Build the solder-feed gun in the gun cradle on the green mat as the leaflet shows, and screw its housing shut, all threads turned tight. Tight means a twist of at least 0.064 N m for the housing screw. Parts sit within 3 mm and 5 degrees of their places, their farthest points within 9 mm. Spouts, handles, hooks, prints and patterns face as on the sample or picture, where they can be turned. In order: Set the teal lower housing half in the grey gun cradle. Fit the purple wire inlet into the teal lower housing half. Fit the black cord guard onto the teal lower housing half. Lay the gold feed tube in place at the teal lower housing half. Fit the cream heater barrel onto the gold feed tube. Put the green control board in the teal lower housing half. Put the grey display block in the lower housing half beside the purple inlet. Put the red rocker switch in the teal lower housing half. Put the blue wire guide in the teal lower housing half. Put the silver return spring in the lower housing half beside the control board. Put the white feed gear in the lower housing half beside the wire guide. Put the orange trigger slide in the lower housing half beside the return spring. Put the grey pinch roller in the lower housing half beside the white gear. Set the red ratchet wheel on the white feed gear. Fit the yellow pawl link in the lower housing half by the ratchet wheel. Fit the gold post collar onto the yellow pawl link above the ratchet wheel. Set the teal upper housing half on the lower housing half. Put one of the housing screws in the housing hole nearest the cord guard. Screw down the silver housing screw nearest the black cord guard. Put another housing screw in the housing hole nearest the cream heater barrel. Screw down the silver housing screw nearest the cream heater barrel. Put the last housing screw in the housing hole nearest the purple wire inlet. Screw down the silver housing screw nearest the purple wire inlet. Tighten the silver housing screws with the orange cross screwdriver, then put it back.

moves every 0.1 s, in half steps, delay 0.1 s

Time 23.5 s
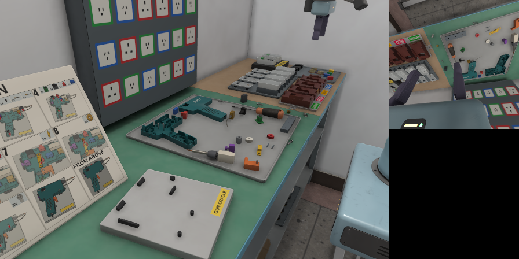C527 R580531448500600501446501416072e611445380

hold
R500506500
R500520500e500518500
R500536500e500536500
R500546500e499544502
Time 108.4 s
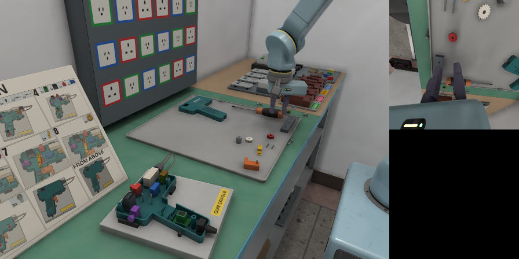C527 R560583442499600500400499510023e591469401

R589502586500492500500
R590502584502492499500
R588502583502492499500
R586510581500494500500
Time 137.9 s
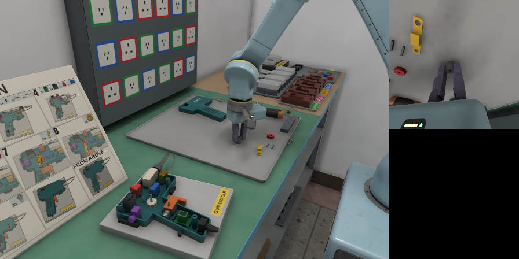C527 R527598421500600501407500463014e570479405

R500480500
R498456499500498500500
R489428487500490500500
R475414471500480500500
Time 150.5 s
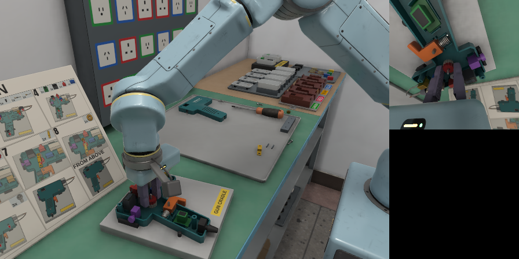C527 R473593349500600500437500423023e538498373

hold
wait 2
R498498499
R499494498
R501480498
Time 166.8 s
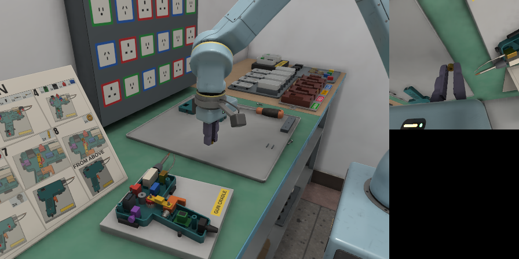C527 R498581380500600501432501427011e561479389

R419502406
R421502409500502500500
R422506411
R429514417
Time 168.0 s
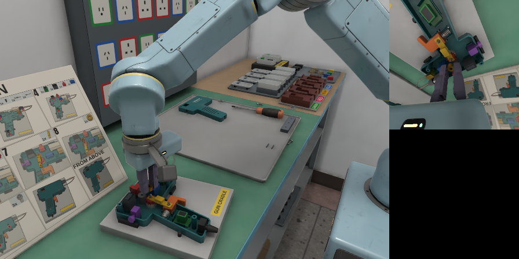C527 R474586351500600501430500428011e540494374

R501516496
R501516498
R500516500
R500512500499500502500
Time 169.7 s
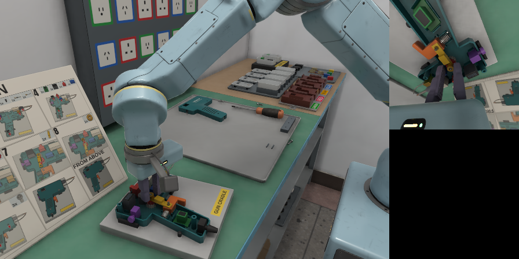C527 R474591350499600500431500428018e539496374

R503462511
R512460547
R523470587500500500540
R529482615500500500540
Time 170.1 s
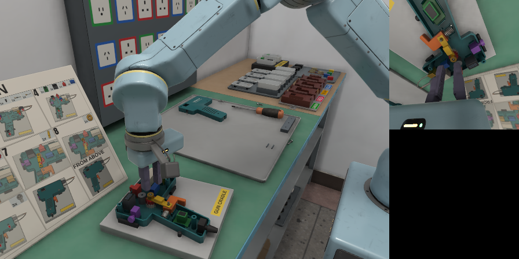C527 R475584357499600500431500428018e544490379

R532494620500500500540
R534500623
R532500622
R532502620e530498566
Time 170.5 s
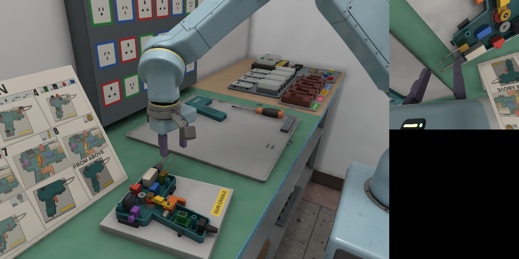C527 R483582387499600500431499428058e552487392

R534502623501500498500
R534500623
R530498622
R532500622
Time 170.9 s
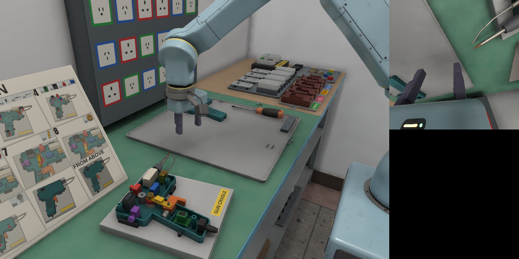C527 R490582413500600501431500428058e558487405

R533502625500500500500
R532502620
R534500623
R534500623
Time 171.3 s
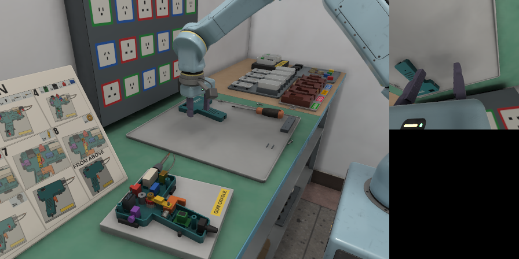C527 R496583437500600500431500428058e563490417

R534506623
R529526611e515540562
R525546593
R517552562
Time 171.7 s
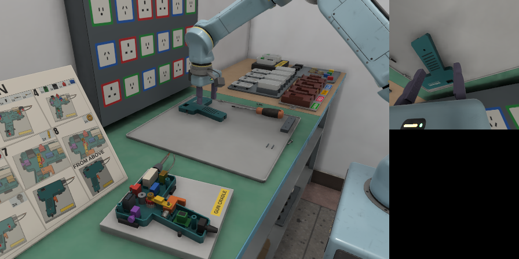C527 R502586462500600500431500428058e566498430

R507542529
R502526509
hold
hold
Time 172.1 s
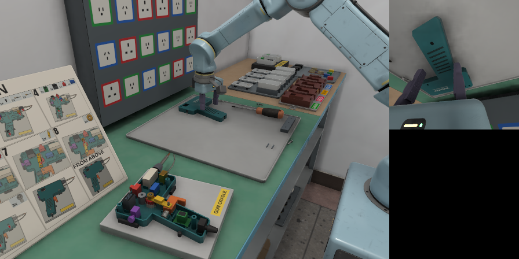C527 R504594468500600500431500428058e565502433

hold
R498510499
R498520501
R499524504500498500500
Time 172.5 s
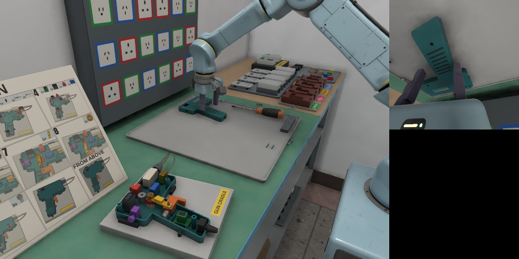C527 R504596468500600501431500428058e565503433

R501520502
R502512501
hold
hold
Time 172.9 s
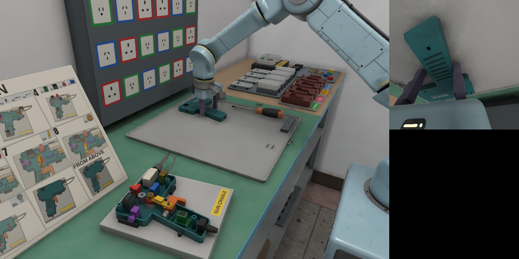C527 R504599468500600501431500427058e564504434

R500500500500500500480
hold
hold
hold
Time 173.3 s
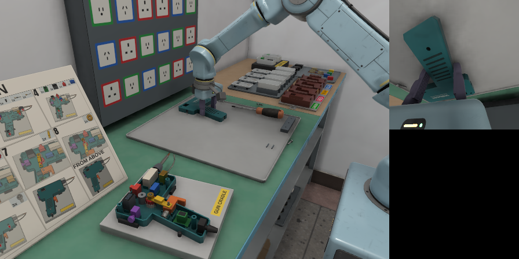C527 R504599468500600501431500427046e564504434

hold
hold
hold
R500500500500500500490
hold
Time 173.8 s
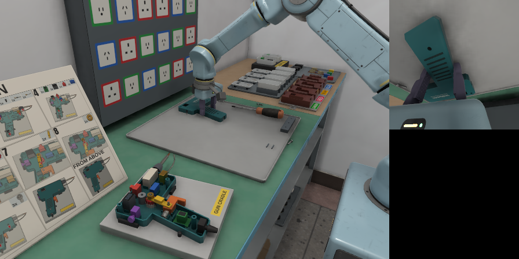C527 R504599468500600501431500427046e564504434

hold
hold
hold
R500480500
R501454498
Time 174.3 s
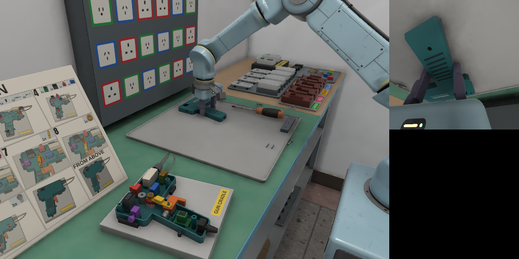C527 R504598468500600501431500427045e565504434

R499420489
R495404472
R487422430500496500500
R482458396500494500500
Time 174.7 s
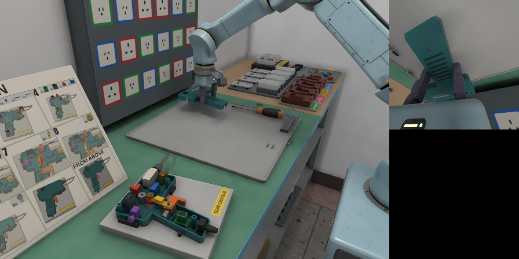C527 R503581464499600501431500427045e568493426

R478484378500494500500
R480494373500494500500e493466448
R478500372501492498500
R480500373498492499500
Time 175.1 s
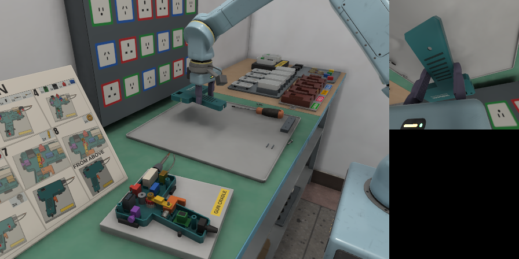C527 R499578437500600501435501424045e566486414

R478500370498492499500
R478500372500494500500
R477500374500494500500
R480500373500492500500
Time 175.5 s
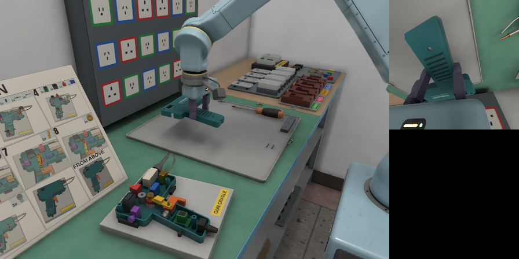C527 R495578409500600501439501421045e562482401

R480498373500492500500
R480500373500494500500e478500451
R479500375500494500500
R478500372498492499500
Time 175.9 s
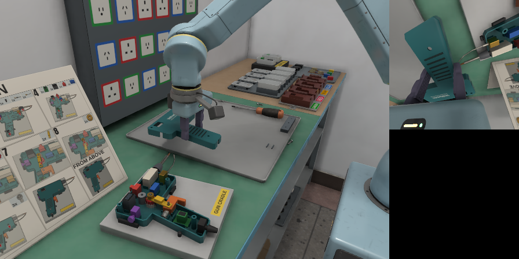C527 R491578382500600501443501418045e557482390

R478498372500492500500
R478502372500494500500
R479506375499494502500
R482514390
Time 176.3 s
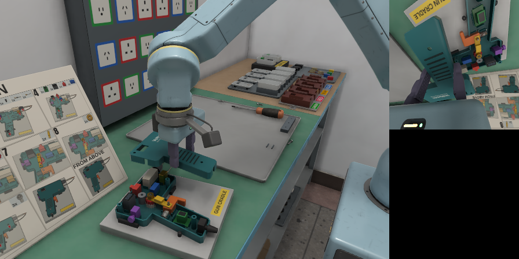C527 R486578354500600501447500415045e550485376

R487522418
R490526450
R495516478
R500506494
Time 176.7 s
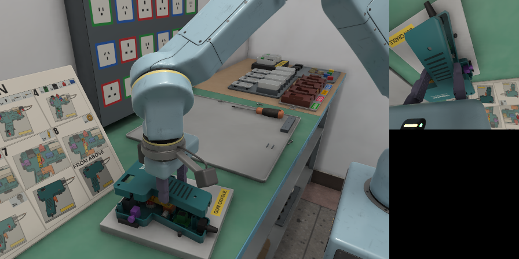C527 R484583338499600500448500414045e546489370

hold
hold
R500508500496500501500
R500516500494500500500
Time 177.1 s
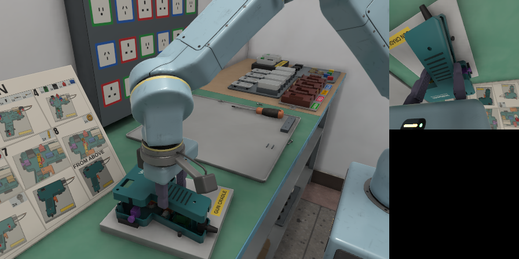C527 R484583338499600500448499414045e545489370

R499518502496500501500
R499514502
R500510500
R500508500
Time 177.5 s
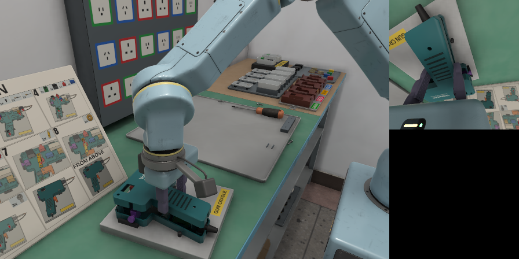C527 R484587338498600497448497414045e544490371

R500506500
R500506500
R501508498
R501508498
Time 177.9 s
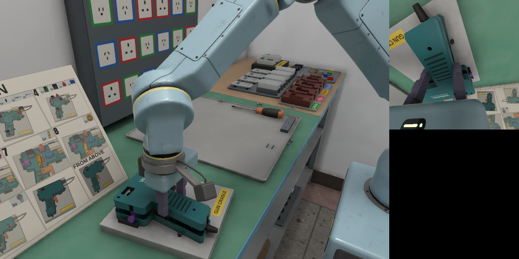C527 R484588338498600497448497414045e544491371

R500510500502500499500
R500510500504500499500e492508500
R500510500504500499500e492508498
R500508500502500499500
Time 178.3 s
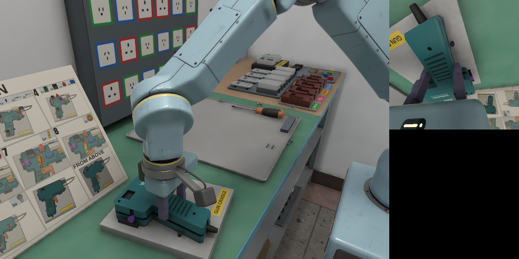C527 R484590338499600499449499414045e542492370

hold
hold
hold
R500500500500500500510
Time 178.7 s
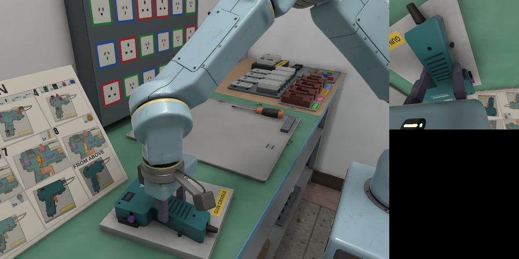C527 R484591338499600500448500414045e542492370

R500500500500500500507
hold
hold
hold
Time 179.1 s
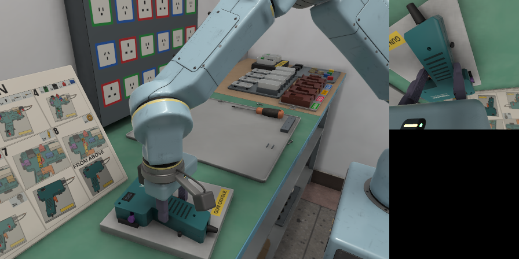C527 R484591338499600500448500414053e542492370

hold
R499500498
R497498495
R499492496
R500482500
R500470506
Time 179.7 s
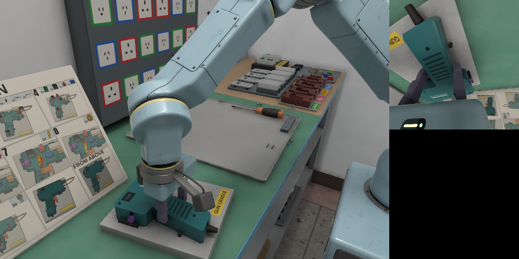C527 R483589337499600500448500414053e543492370

R503462519500502500500
R514466557500506500500
R524478597500512500460
R528490619500520500500
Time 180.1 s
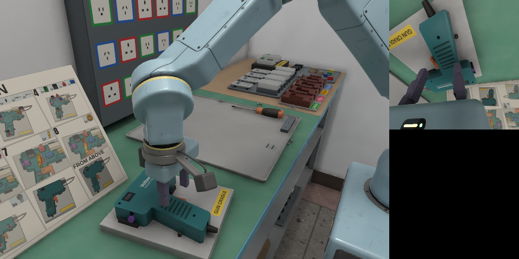C527 R486583349499600500444500417049e549486376

R531498624500528500500
R533500627501532498500
R532500629501534498500
R531500624500536500500e531490554
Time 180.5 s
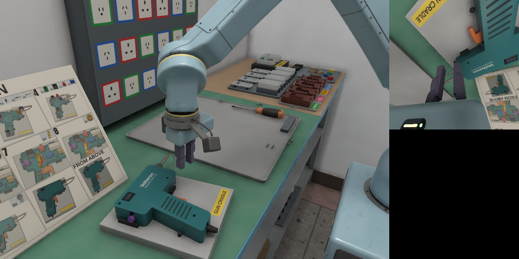C527 R492582373500600500429500429013e556482387

R531500626500536500500
R531500626500534500500
R533500627502534501500
R533500627502536499500
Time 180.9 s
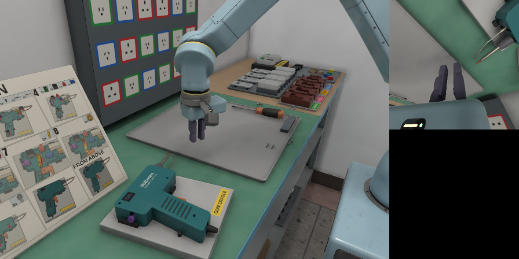C527 R498582400499600500413500450013e563480398

R531500626501536498500
R531502626500536500500
R531502624500534500500
R531500624500534500500e517518554
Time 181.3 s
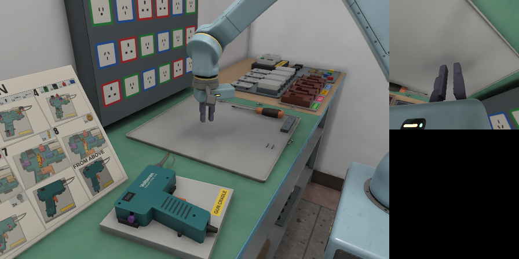C527 R506582431500600500402500478013e566482408

R530500628500536500500e516522558
R531500626502536501500
R531500626502534501500
R531500624500534500500
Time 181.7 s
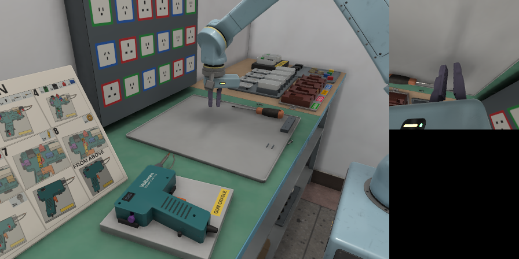C527 R511582455500600501400500501013e569488419

R531500626500534500500
R531502626500534500500
R531506624500532500500
R528526613502524501500
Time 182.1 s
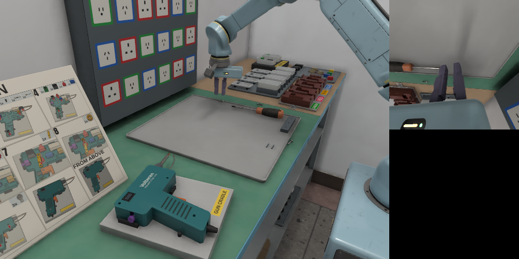C527 R518582483500600500404500527013e569498432

R524546597502516501500
R516552564
R508546533500502500500
R502526509
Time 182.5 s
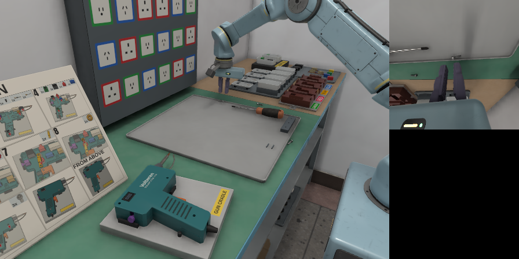C527 R522592501500600500407500536013e568510442

hold
hold
hold
R501508496500500500497
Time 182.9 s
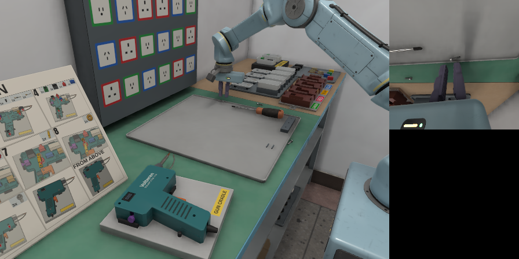C527 R523594501500600500407500536013e568511442

R502518494e505502503
R502522494e507504506
R503520497
R502512499
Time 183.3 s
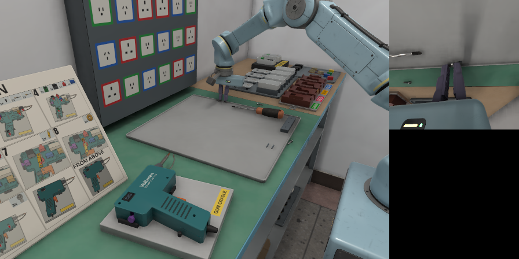C527 R523598500500600500407500536009e569512443

hold
R500500500502500501500
R500500500502500501491
hold
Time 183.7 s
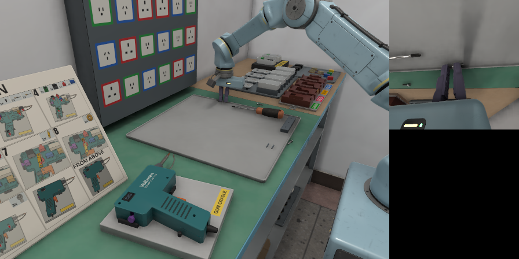C527 R523598500500600501407500536009e569511443

hold
hold
hold
hold
